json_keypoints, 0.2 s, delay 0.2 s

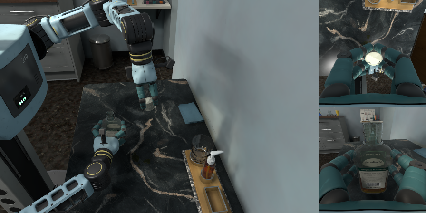R 352 31 118, 0 100 -10, 100 0 1, 65, tips 18 -40 131, 19 41 131, -19 42 131, -19 -40 131. L 495 -23 294, 14 -11 -98, 18 -98 14, 0, tips 19 10 129, 19 -7 130, -19 -12 129, -19 16 130. Base. Camera 520 -533 717, 1 76 -65, 100 1 3
{"right": {"points": [351.3, -87.9, 129.7, 309.3, 31.6, 117.8, 394.2, 31.4, 118.5], "thumb": [18.5, -39.6, 130.9], "index": [18.6, 41.5, 131.2], "middle": [-18.6, 41.7, 131.3], "ring": [-18.6, -39.5, 131.1]}, "left": {"points": [478.3, -9.3, 412.1, 496.4, -32.6, 295.4, 492.8, -12.8, 292.7], "thumb": [19.4, 9.6, 129.0], "index": [18.6, -6.9, 130.5], "middle": [-18.6, -11.8, 129.5], "ring": [-18.6, 15.8, 130.4]}, "base": [0.0, 0.0, 0.000]}

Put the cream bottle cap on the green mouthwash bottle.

{"right": {"points": [362.8, -114.7, 149.7, 363.7, 9.7, 137.0, 430.8, -10.2, 140.6], "thumb": [18.3, -15.1, 126.3], "index": [18.6, 2.3, 121.1], "middle": [-18.6, 2.4, 121.2], "ring": [-18.6, -3.0, 121.3]}, "left": {"points": [478.2, -9.5, 412.2, 496.3, -32.6, 295.4, 492.8, -13.0, 292.7], "thumb": [18.4, -0.1, 124.6], "index": [18.6, 13.5, 119.2], "middle": [-18.6, 5.5, 121.3], "ring": [-18.6, -4.7, 121.2]}, "base": [-0.2, 0.0, 0.000]}
